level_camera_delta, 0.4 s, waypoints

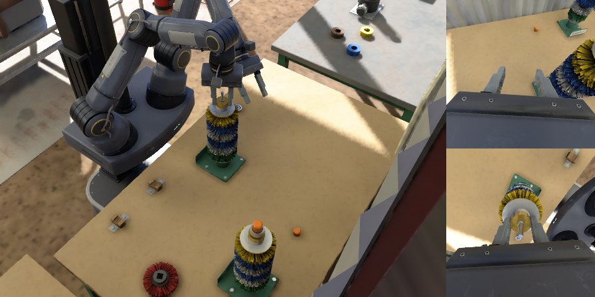R -2 871 904, 0 100 0, -100 0 8, 35. L 105 945 1000, 40 62 -67, -86 0 -51, 55. Base. Camera 1894, 0 77 64, 100 0 0

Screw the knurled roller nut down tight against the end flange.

R500500500500490500517 L500500500 B500500500
